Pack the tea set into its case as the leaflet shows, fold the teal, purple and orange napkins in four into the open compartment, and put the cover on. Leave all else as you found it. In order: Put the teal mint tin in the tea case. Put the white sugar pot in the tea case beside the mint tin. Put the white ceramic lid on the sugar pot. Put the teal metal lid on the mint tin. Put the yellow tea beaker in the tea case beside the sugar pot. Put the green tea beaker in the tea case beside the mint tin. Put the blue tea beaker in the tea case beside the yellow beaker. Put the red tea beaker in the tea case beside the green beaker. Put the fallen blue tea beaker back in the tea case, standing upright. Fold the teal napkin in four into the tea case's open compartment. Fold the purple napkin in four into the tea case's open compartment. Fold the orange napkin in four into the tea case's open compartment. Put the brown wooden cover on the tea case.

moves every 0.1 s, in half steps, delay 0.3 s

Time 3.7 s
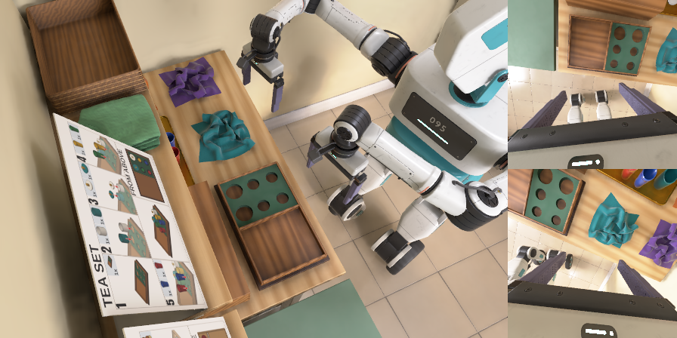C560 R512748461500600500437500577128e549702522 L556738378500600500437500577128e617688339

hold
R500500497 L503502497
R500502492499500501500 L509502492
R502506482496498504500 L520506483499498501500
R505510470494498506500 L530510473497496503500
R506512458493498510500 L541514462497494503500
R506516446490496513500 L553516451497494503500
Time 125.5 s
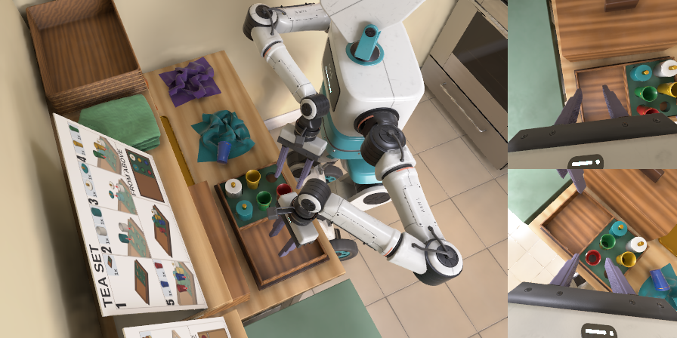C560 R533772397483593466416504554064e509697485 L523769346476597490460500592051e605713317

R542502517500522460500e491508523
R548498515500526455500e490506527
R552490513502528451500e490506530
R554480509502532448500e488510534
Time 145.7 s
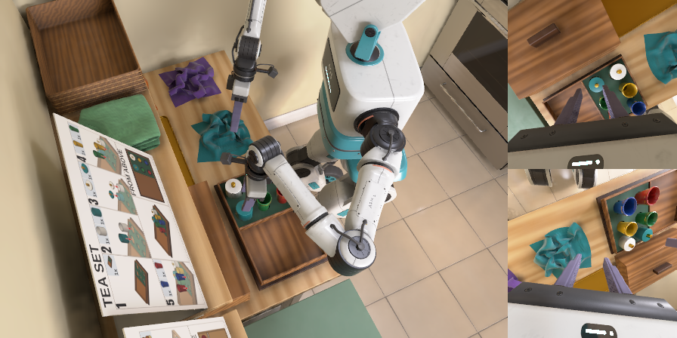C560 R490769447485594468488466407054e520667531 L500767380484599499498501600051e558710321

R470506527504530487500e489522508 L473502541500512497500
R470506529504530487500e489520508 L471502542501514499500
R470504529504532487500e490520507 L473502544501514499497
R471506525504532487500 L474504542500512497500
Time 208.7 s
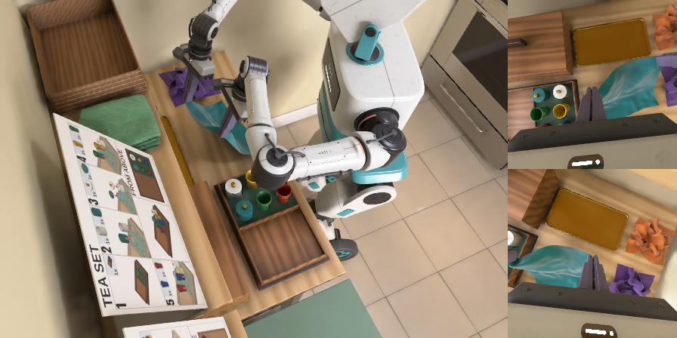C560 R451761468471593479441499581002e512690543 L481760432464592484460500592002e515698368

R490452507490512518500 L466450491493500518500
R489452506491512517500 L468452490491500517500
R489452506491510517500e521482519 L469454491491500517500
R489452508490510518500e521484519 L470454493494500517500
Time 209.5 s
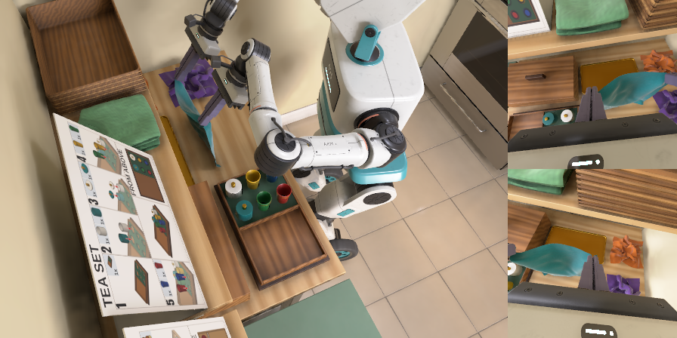C560 R447740471444578473456499590002e521684554 L467739428443578475460500592002e517687371

R499494501
hold
hold
hold
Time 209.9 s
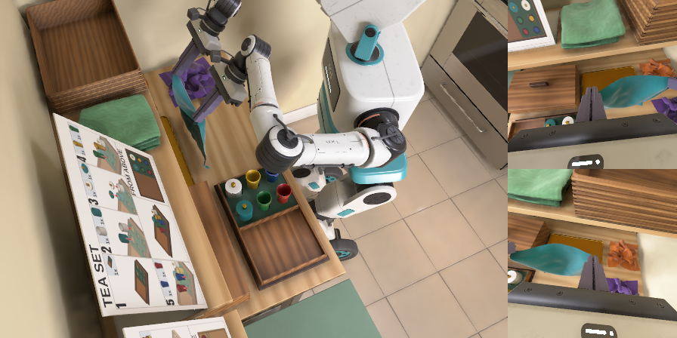C560 R446736472439575473459500591002e523683556 L464735427438574473460500592002e518685371

hold
hold
hold
hold
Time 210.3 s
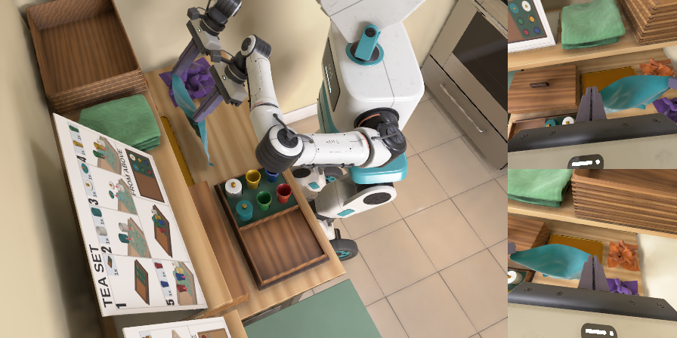C560 R446736472439575473459500591002e523683556 L464735427438574473460500592002e518685371

hold
hold
hold
hold
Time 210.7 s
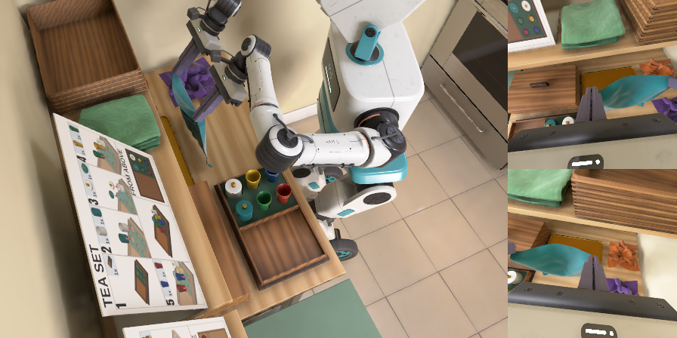C560 R446736472439575473459500591002e523683556 L464735427438574473460500592002e518685371

hold
hold
hold
hold
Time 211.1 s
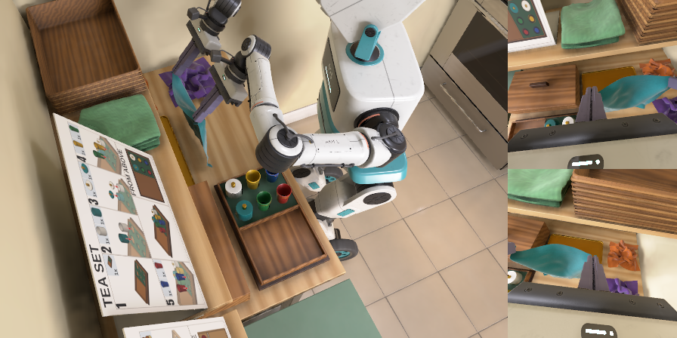C560 R446736472439575473459500591002e523683556 L464735427438574473460500592002e518685371

hold
hold
hold
hold
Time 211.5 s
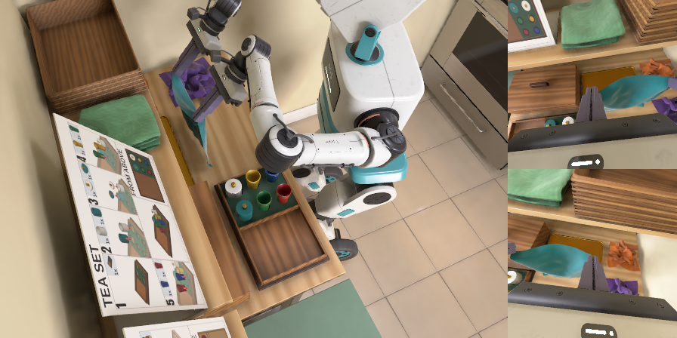C560 R446736472439575473459500591002e523683556 L464735427438574473460500592002e518685371

hold
hold
hold
hold
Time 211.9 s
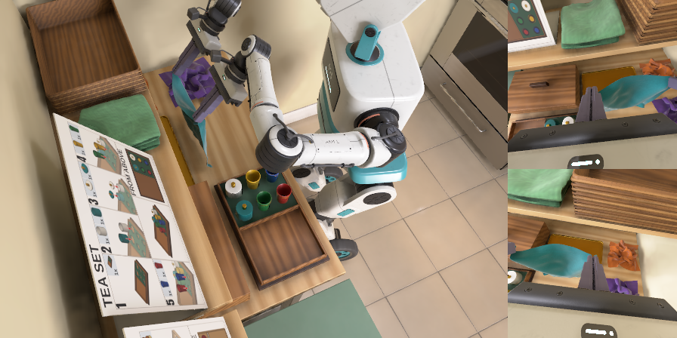C560 R446736472439575473459500591002e523683556 L464735427438574473460500592002e518685371

L499500499
R497500500 L497500497
R493500499500500503500 L496502496
R492500497 L496502493
R490502496499500501500 L494502489500498503500
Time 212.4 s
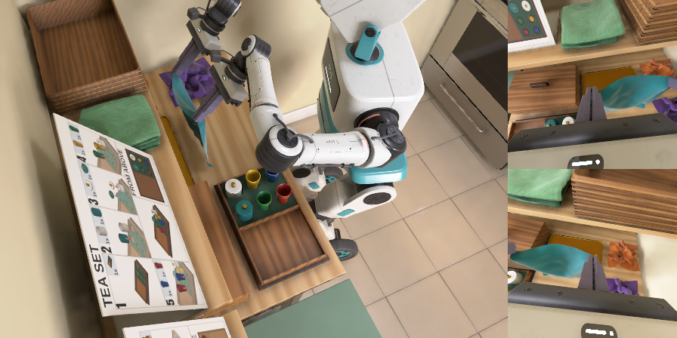C560 R446736472439575473459500591002e523683556 L464735427438574473460500592002e518685371

R487500496497500503500 L493502487
R486500497 L493504487500500503500
R484500498500502503500 L490502487497500503500
R484502496500502503500 L490502487497500503500
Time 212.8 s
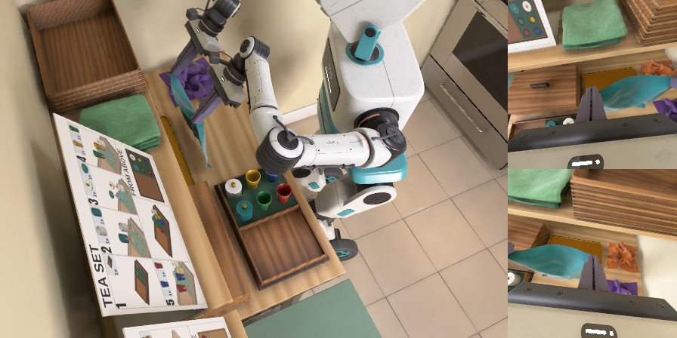C560 R444736472438574473459500591002e522683556 L463735426438574473459500591002e518685370

R486502497499500504500 L493502487500500503500
R489502497 L494504489500500503500
R490500498 L494502491
R493500499499500501500 L496502493
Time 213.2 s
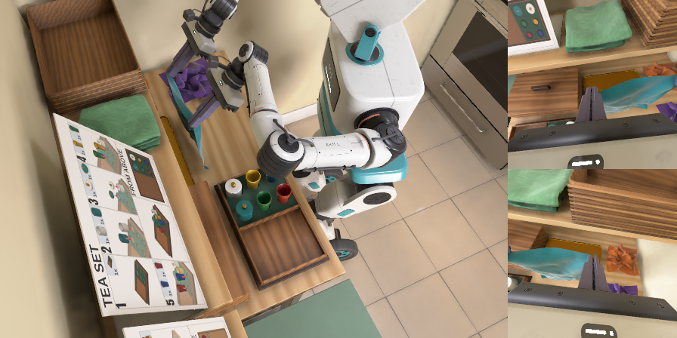C560 R441736471437572472460500592002e521684555 L461736423437572472459500591002e519686368

R496500499
hold
hold
hold
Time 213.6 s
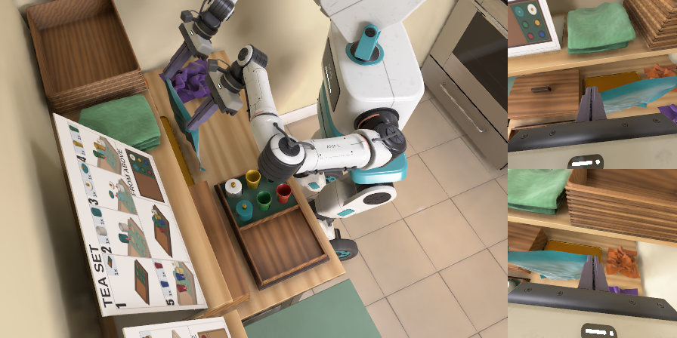C560 R438736470436571471459500591002e520685554 L460736421436571472459499591002e519686366

hold
hold
hold
R501502501 L500502500
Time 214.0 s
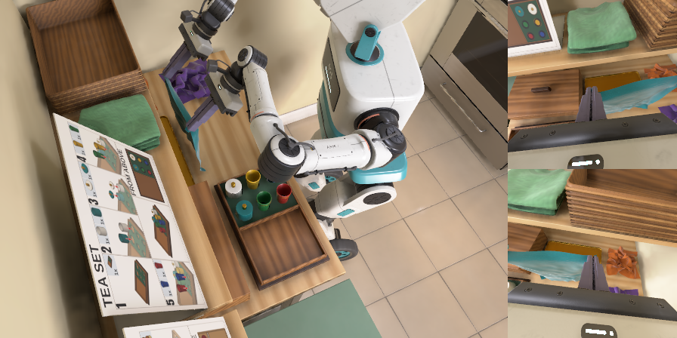C560 R438736470435571471459500591002e520685554 L460736421436571472459499591002e519686366

R504506501 L504506501
R507512504 L508512503
R511516506 L511516503
R517520509 L517520506
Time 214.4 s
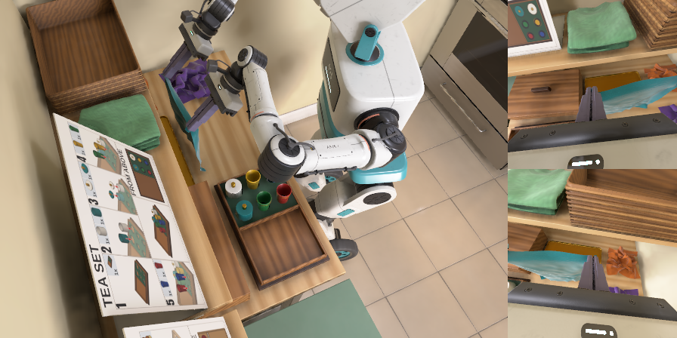C560 R438737470435571471459500591002e520685554 L460737421436571472459499591002e519686366

R520520512501502499500e508498511 L523520509500500497500
R525518514503502497500 L525518512
R530514513501500496500 L530516513501500496500
R531514514503500494500 L534514514503500494500
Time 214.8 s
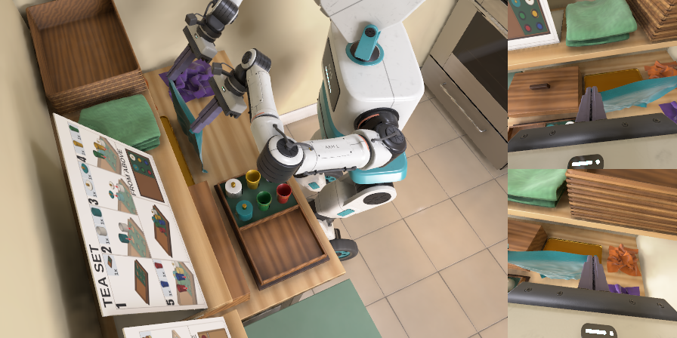C560 R441741472435571471460500591002e521686556 L463740422436571472459499591002e519688367

R532512516503500494500 L534512514503500494500e504482510
R532514516503500494500 L532514513501500493500e507472513
R531518514504500493500 L532516513503500492500e503484511
R530520513504500490500 L532520513504500490500
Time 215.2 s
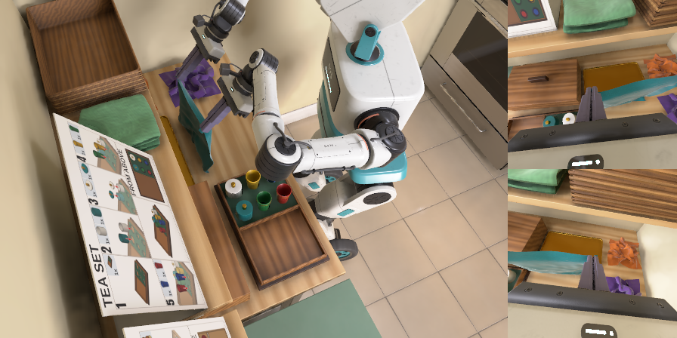C560 R448744475438573473460500592002e523686559 L470744425438574473460499592002e518688368

R530522513504500490500 L530524513504500490500
R530526513504500490500 L528526512503500489500
R528528514504502490500 L528526512503500489500
R527526513504502490500 L528526512504498490500
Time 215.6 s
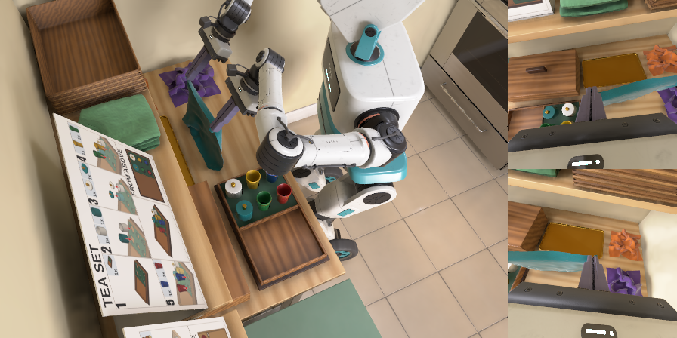C560 R455747478442577474460500591002e525687562 L477747428442578475460499591002e518685370

R528526512506500489500 L530526513504498490500
R528526514506500489500e504496501 L530526513504500490500
R528526514504500490500 L530526513504500490500
R530524513504500490500 L530526513504500487500
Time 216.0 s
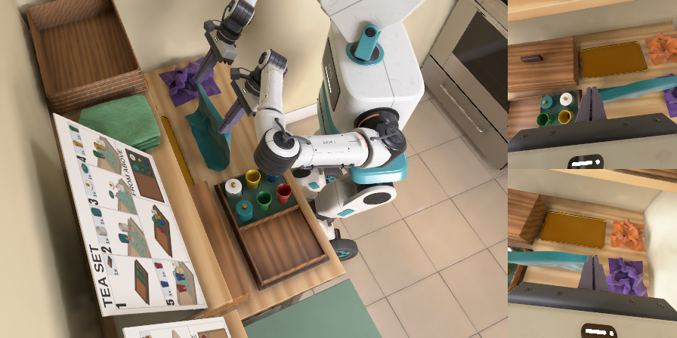C560 R461753480448582477460500592002e526688564 L483753430448582477459500591002e517688371

R528524514504500490500 L528526512504500487500
R527526513506500489500 L528526512504500490500
R528528512506500489500 L528526512504500490500
R528528512504500490500 L528526512504500490500
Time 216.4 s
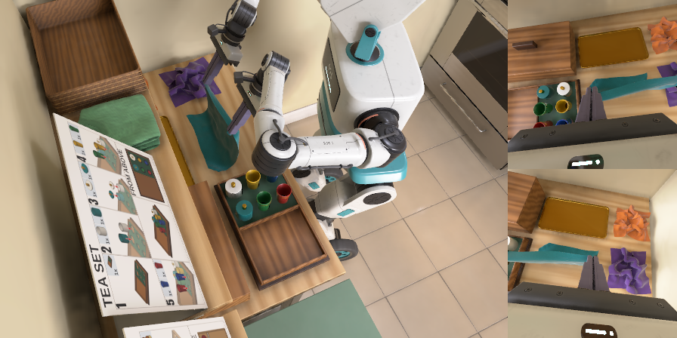C560 R467759483454587480460500591002e527688565 L489759433455587480459500591002e516691372

R527526513504502490500 L528526512504500490500
R527526513504502490500 L528526512504500490500
R527526513504500490500 L528526512504500490500
R527526513504500490500 L528526512503500489500
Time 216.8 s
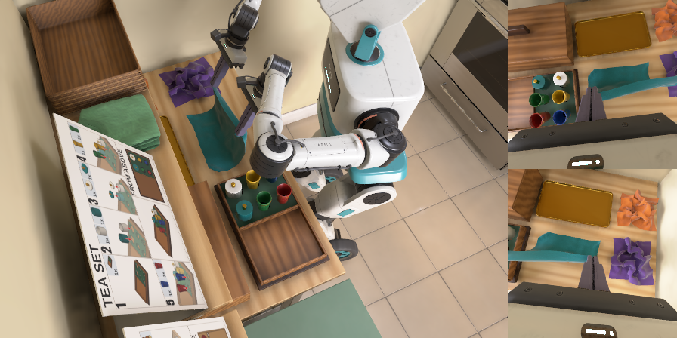C560 R473765486461591483460500591002e527689566 L495764436461591483459500591002e515694373

R527526513504500490500e500500500 L528526512503500489500
R527526513506500489500 L527526513504500490500
R525524512504500490500 L525526512504500490500
R523522512504500493500 L523522509504500490500
